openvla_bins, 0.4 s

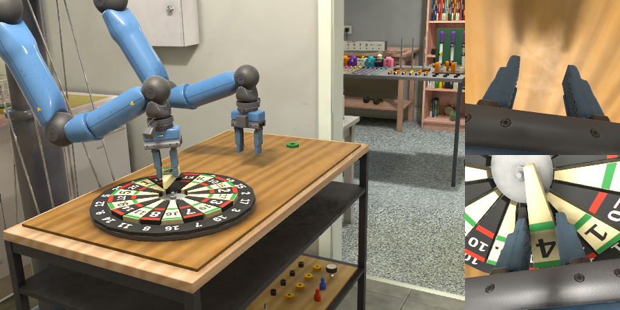R -174 47 1544, 10 96 27, -99 9 6, 33. L 51 -18 1781, 4 96 28, 86 11 -49, 53. Base. Camera 569, -5 -96 -29

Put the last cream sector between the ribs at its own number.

135 123 160 128 110 126 67 170 109 184 128 128 128 144 128 128 128
